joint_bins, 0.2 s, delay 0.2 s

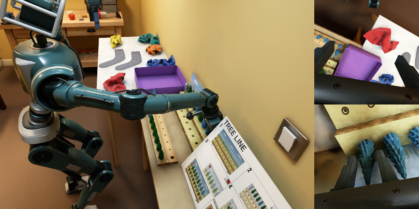R joints 101 50 -116 56 -80 63 -161, 617 -482 93, 29 -9 -95, 25 97 -1, 36. L joints 154 31 -99 99 149 -105 72, 270 103 445, 0 0 -100, 0 100 0, 110. Torso joints 331. Base. Camera 86 -974 758, 35 71 -61, 90 -42 3

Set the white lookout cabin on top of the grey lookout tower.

149 132 121 139 129 141 138 76 128 128 128 128 128 128 128 255 128 128 128 128
